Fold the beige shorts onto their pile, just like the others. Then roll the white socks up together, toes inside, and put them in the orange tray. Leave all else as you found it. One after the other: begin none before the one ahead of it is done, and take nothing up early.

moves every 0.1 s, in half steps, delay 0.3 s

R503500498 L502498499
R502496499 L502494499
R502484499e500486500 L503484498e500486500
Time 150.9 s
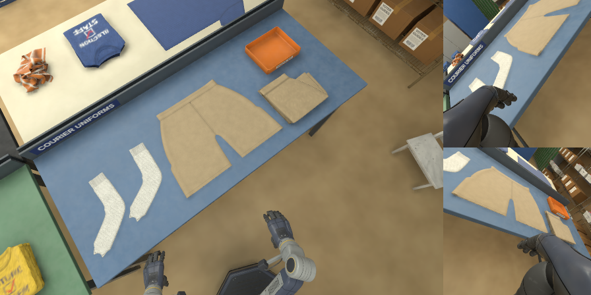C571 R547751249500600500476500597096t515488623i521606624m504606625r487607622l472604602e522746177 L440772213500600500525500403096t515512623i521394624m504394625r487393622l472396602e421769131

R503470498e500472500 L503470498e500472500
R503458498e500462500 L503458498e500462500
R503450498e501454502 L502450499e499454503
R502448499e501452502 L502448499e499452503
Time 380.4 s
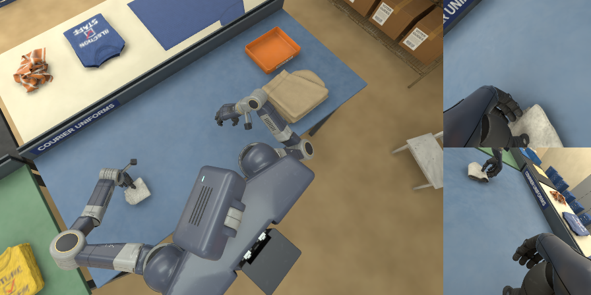C571 R506761369500600500400500508044t515517624i521576625m504576625r487577622l472579609e584749330 L388794304527591468563459434029t514475625i521431625m504431625r487431621l473429610e386696234

L502500496521500520500
L504502495521500520500m500498500r500498500
L504502495521500520500
L503498498515500514500
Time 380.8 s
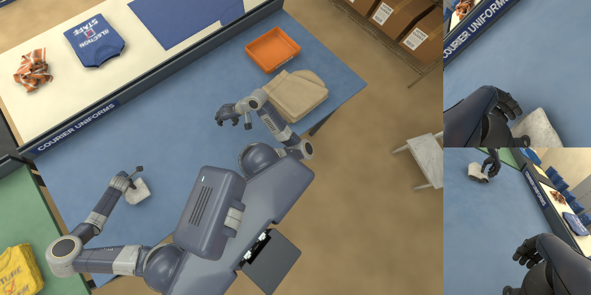C571 R505761369500600500400500508044t515517624i521576625m504576625r487577622l472579609e584749330 L387794304510598485568482429035t515478625i521428625m504428625r487428621l472425610e386693229

L502498499
hold
hold
hold
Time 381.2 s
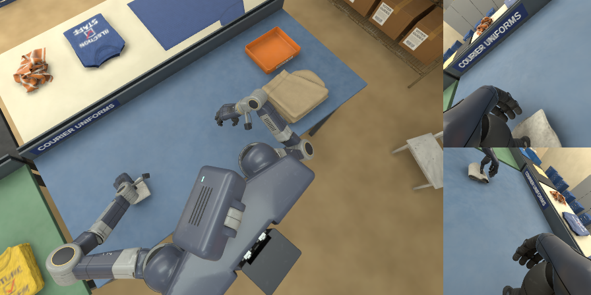C571 R505761369500600500400500508044t515517624i521576625m504576625r487577622l472579609e584749330 L388794304499600498569499428037t515479625i521427625m504427625r487426621l472425610e385698224

hold
hold
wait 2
L499484498503500501500t500502500i500498500m500499500r500499500l500498500
L499468498t500504500i500497500m500497500r500497500l500496500e503472498
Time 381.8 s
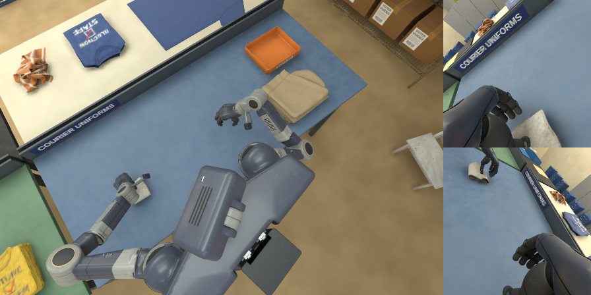C571 R506761369500600500400500508044t515517624i521576625m504576625r487577622l472579609e584749330 L388794304499600498569499428037t515479625i521427625m504427625r487426621l472425610e385699224

L501464497i500497500
L504466495i500497500m500497500r500497500
L505468493t500503500i500497500m500497500r500497500l500497500
L504470491i500497500
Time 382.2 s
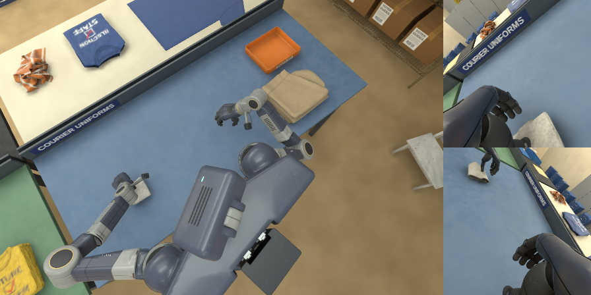C571 R505761369500600500400500508044t515517624i521576625m504576625r487577622l472579609e584749330 L387790304498600499569500428042t515481625i521425625m504425625r487424621l472422610e385696223

L507476491t501505500i500496500m500496500r500495500l500495500
L508478490t501503500r500497500l500497500
L509482488t500505500i500495500m500495500r500495500l500495500
L511484487i500497500l500498500
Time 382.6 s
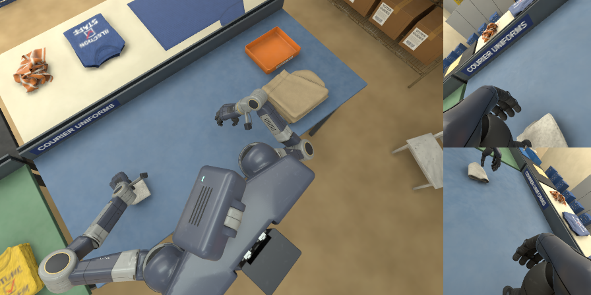C571 R505761369500600500400500508044t515517624i521576625m504576625r487577622l472579609e584749330 L388783303498600499569500428049t515485625i521421625m504421625r487420621l472418610e386689221

L512486486t500505500i500495500m500495500r500495500l501498500
L514488485i500497500l500498500e502498487
L516490484t500505500i500495500m500495500r501495500l500496499e500508479
L516494484e500514479
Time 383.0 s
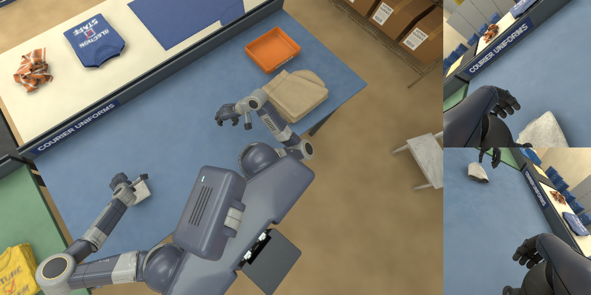C571 R506761369500600500400500508044t515517624i521576625m504576625r487577622l472579609e583749330 L390780301499600499569500428058t515490625i521417625m504416625r487416621l472414610e387687219

L509496488r500498500l500498499e500508488
hold
hold
hold
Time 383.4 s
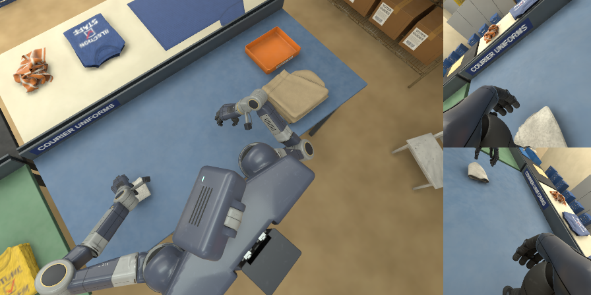C571 R506761369500600500400500508044t515517624i521576625m504576625r487577622l472579609e583749330 L393778297498600499569501428068t515495625i521411625m504411625r488411621l473412610e387688214

L504506495501500502500t500505500i500495500m500495500r500495500l500493498
L506510494t500514499i500487500m500487500r500487500l500488495
L507514491501498502500t500517498i500484499m501484500r500483500l499484493
L507516491504496502500
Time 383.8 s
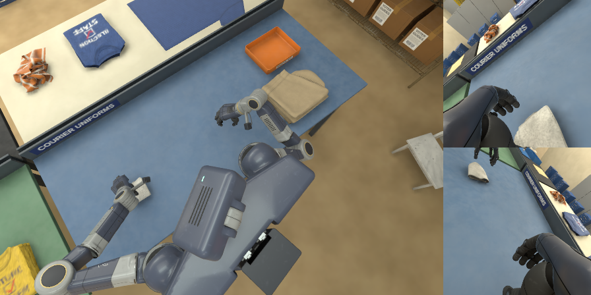C571 R505761369500600500400500508044t515517624i521576625m504576625r487577622l472579609e583749330 L394779297498600499569501428070t515496625i521410625m503410625r487410621l473412609e387689214

L507518491
L505520493501498502500m500498500
L503522494
L502522496501500502500
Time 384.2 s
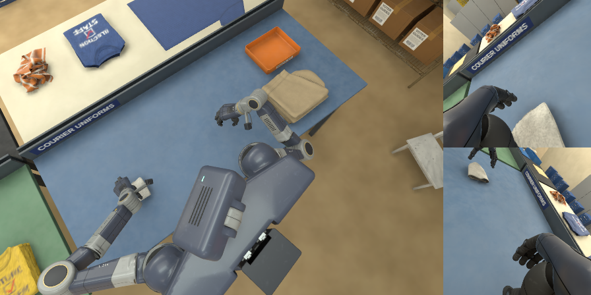C571 R506761369500600500400500508044t515517624i521576625m504576625r487577622l472579609e583749330 L395782296497600501570503429096t515512623i521395624m504395626r487393622l472397603e386692214

L501522497e498518504
L501524497e498518504
L502524499e498520504
L503524498e499522505
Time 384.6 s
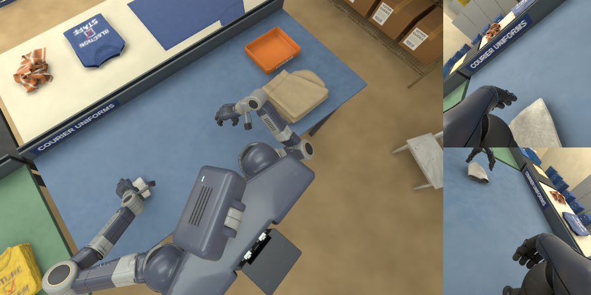C571 R505761369500600500400500508044t515517624i521576625m504576625r487577622l472579609e583749330 L395787295496600501570504429096t515513623i521394624m504394626r487393621l472396602e386699214

L502522499e499520505
L501522497
L501520497
L501518497
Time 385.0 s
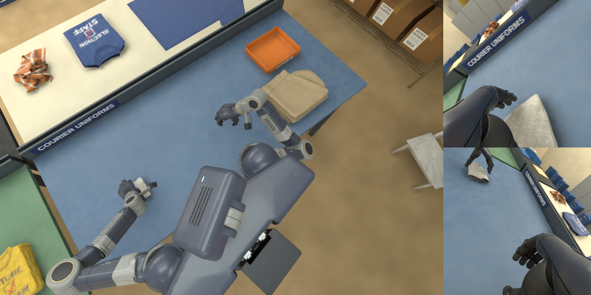C571 R505761369500600500400500508044t515517624i521576625m504576625r487577622l472579609e584749330 L395793295496600501570504429096t515513623i521394624m504394626r487393621l472396602e385703214

L500516500
L502512499
L502506499
hold
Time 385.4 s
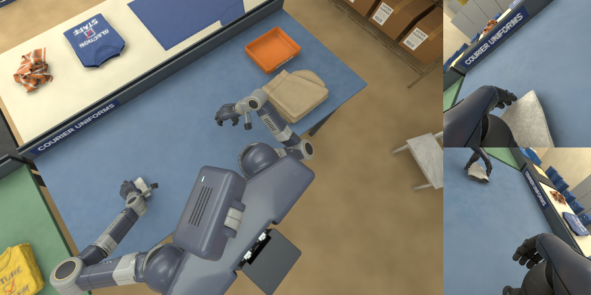C571 R505761369500600500400500508044t515517624i521576625m504576625r487577622l472579609e584749330 L395797295496600501570504429096t515513623i521394624m504394626r487393621l472396602e385707215

hold
Lt500499500i500503501r500504500l500502501
Lt500495502i500505502m500502500r500508500l500505503
Lt500497501i500504501m500503500r500503500l500502501
Lt500493502i500503501m500501500r500504500l500503502
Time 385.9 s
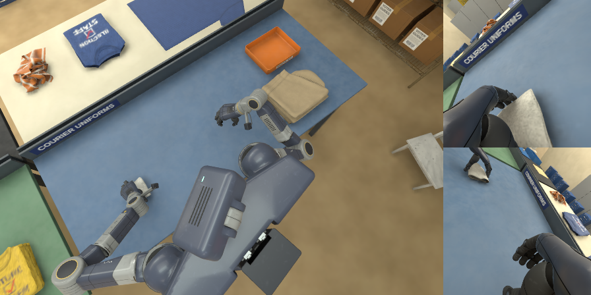C571 R505761369500600500400500508044t515517624i521576625m504576625r487577622l472579609e583749330 L395798295496600501570504429096t515512623i521395624m504394626r487394622l472396603e385708215

Lt500490502i500503501m500501500
Lt500497500i500500499m500504500r500502500
Li500500499
Li500499499m500504500
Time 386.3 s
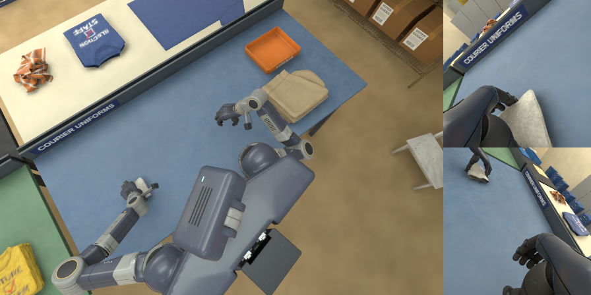C571 R505761369500600500400500508044t515517624i521576625m504576625r487577622l472579609e584749330 L395798295496600501570504429092t515505625i521401626m504396626r487400622l472401605e385708215

hold
Li500496498
Li500495498
Lt500494501i500494498m500501500r500503500l500501501
Lt500488502i500497499m500502500
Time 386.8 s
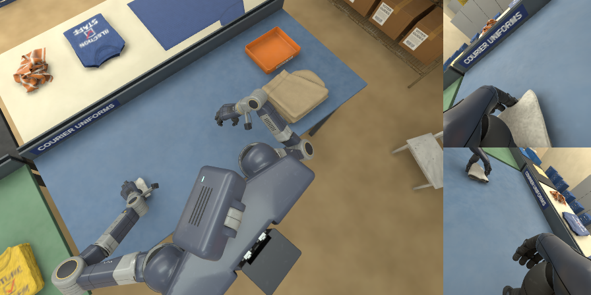C571 R505761369500600500400500508044t515517624i521576625m504576625r487577622l472579609e584749330 L395798295496600501570504429088t515505624i521405627m504400626r487400622l472401605e385708215

Lt500485502i500499500m500503500
Lt500488501m500503500
Lt500492500i500499500m500503500r500501500l500499500
Lt500494499i500501500l499500500
L501498497i500503500m500503500r500502500l500501500
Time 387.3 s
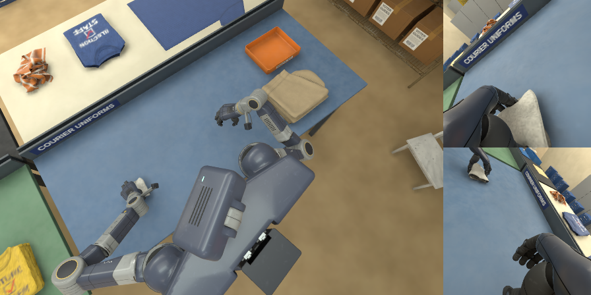C571 R506761369500600500400500508044t515517624i521576625m504576625r487577622l472579609e584749330 L395798295496600501570504429073t515492626i521404627m504403626r487403621l472404607e385708215

L501496497t500495499i500504500m500504500r500504500l500503501
L499494498t500494499i500506499m500506500r500506500l501505502
L500494500t500493499i500506499m500507500r500507500l500505502
L502494499i500506499m500507500r500507500l500506502
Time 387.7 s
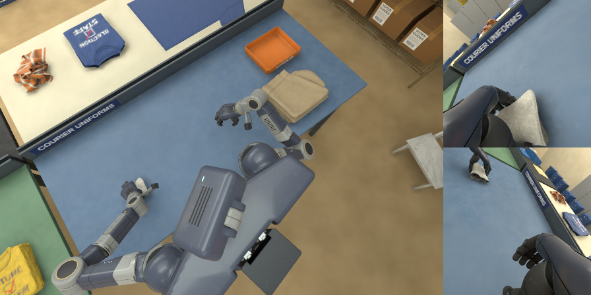C571 R505761369500600500400500508044t515517624i521576625m504576625r487577622l472579609e583749330 L395798295496600501570504429064t515486625i521407627m504407626r487405621l472405607e385708214

Lt500498499r500506500
L501496497t500502500l500503500
L501494497t500507500i500501499
L500494500t500510500
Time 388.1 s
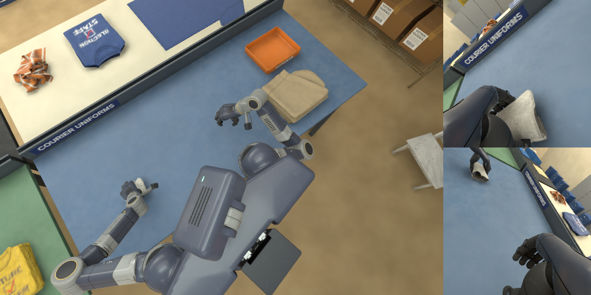C571 R505761369500600500400500508044t515517624i521576625m504576625r487577622l472579609e583749330 L395797295496600501570504429051t515480624i521414626m504414626r487413621l472411609e385707214

L500494500t500506500m500503499r500502500l500502500
L502494499i500503500m500503500
L501494497t500497500i500504500m500504500r500504500l500504500
L501494497t500496500i500502500m499500500r500505500l500505500e499490503
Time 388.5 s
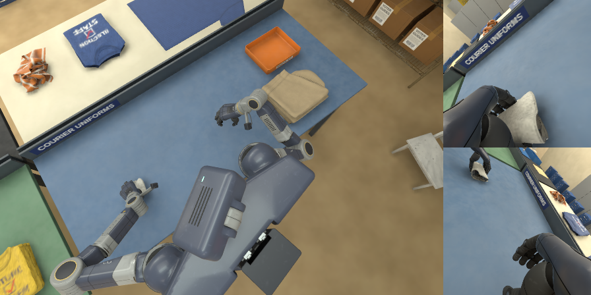C571 R505761369500600500400500508044t515517624i521576625m504576625r487577622l472579609e584749330 L395796295496600501570504429057t515487624i521415625m504415626r487415621l472413609e385707214

L501494497t500490500i500504500m500502500r500505500l500505500
Lt501485498i500507499m500503499r500504500l500504500
Lt501486498i500508499m500505499r500503500
Lt500492499m500505500r500505500l500504500
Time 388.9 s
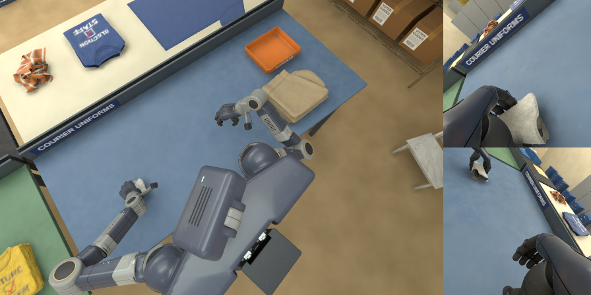C571 R505761369500600500400500508044t515517624i521576625m504576625r487577622l472579609e583749330 L395795295496600501570504429052t515486624i521418625m504418625r487420621l472419609e385705214

Lt500498500r500505500l500505500
L502498499t499502501i500501501m500503501r500505500l500505500
Lm500502500r500504500l500504500
Lt499503501r500503500l500503500
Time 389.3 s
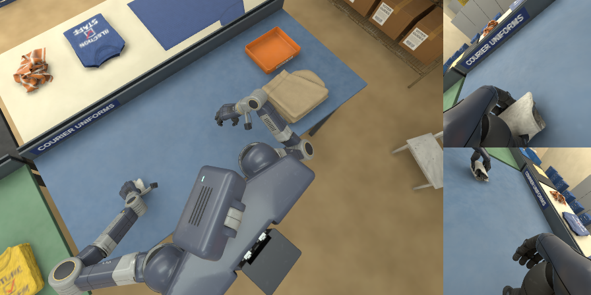C571 R505761369500600500400500508044t515517624i521576625m504576625r487577622l472579609e583749330 L395795295496600501570504429032t516472623i521426624m504424625r487426622l472424609e385705214

Lm500502500r500503500l500503500
hold
Lr500502500
Li500501500r500502500l500501500
L499500498498498497500
